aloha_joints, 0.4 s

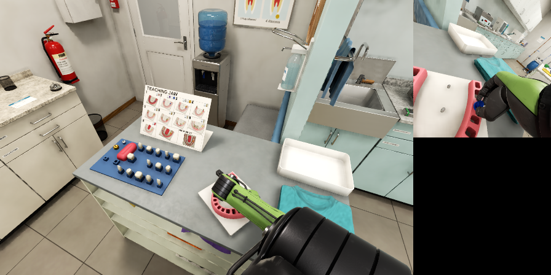R joints -11 32 104 -113 124, 291 -430 62, 2 -2 -100, -54 -84 1, 12, tips 14 34 124, 24 61 126, 6 61 126, -10 42 57. Torso joints 900. Base. Head -42 42. Camera 112 -56 782, 55 -50 -67, -67 -74 0
[-0.184, 0.562, 1.813, -1.969, 2.159, 0.13, 0.014, 0.034, 0.124, 0.024, 0.061, 0.126, 0.006, 0.061, 0.126, -0.010, 0.042, 0.057, 0.900, 0.000, 0.000, 0.000, -0.732, 0.732]

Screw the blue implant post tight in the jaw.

[-0.389, 0.668, 1.958, -1.634, 1.796, 0.23, 0.014, 0.030, 0.124, 0.024, 0.066, 0.126, 0.006, 0.066, 0.126, -0.010, 0.041, 0.061, 0.900, 0.000, 0.000, 0.000, -0.732, 0.732]
